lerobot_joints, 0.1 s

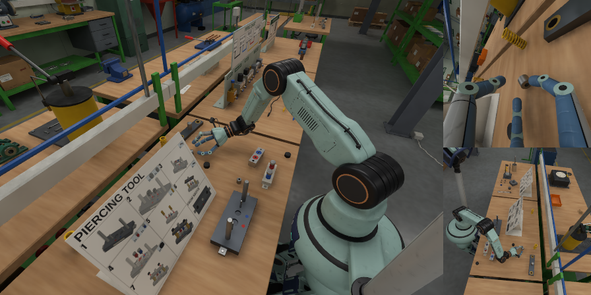R joints 38 58 93 94 68 26, 577 -191 48, 73 57 -38, -29 -24 -93, 46, tips 0 -31 146, 27 16 147, -26 15 147. Torso joints 302. Base. Camera 212 471 704, 26 -71 -66, -93 -37 4
{"j1.pos": 38.3, "j2.pos": 57.8, "j3.pos": 92.8, "j4.pos": 94.2, "j5.pos": 67.6, "j6.pos": 26.5, "grip.pos": 32, "thumb_x.pos": 0.0, "thumb_y.pos": -30.8, "thumb_z.pos": 146.5, "index_x.pos": 26.9, "index_y.pos": 15.7, "index_z.pos": 146.7, "middle_x.pos": -26.4, "middle_y.pos": 15.1, "middle_z.pos": 146.7, "t1.pos": 302.4, "forward.pos": 0.0, "left.pos": 0.0, "turn_left.pos": 0.0}

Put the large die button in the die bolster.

{"j1.pos": 37.1, "j2.pos": 58.9, "j3.pos": 91.4, "j4.pos": 95.2, "j5.pos": 66.9, "j6.pos": 26.6, "grip.pos": 32, "thumb_x.pos": 0.0, "thumb_y.pos": -31.0, "thumb_z.pos": 146.5, "index_x.pos": 26.9, "index_y.pos": 15.8, "index_z.pos": 146.7, "middle_x.pos": -25.9, "middle_y.pos": 14.8, "middle_z.pos": 146.7, "t1.pos": 302.4, "forward.pos": -0.1, "left.pos": 0.0, "turn_left.pos": 0.0}
